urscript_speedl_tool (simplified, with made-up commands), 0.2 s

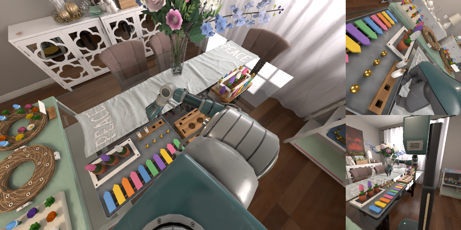R -109 631 332, -7 99 11, -79 1 -62, 14, tips 15 26 124, 15 67 125, 6 43 74, -10 40 66, -22 39 60. Base. Head -46 60. Camera 756, 0 87 49, 100 0 0

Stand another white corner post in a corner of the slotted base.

speedl(in_tool([-0.041, 0.172, 0.017, -0.01, 0.00, -0.01]), a=5)
rq_move(217)
set_thumb([0.000, 0.000, 0.000])
set_index([0.000, 0.000, 0.000])
set_middle([0.000, 0.000, 0.000])
set_ring([0.000, 0.000, 0.000])
set_little([0.000, 0.000, 0.000])
set_base([0.000, 0.000, 0.00])
set_head([0.00, 0.00])
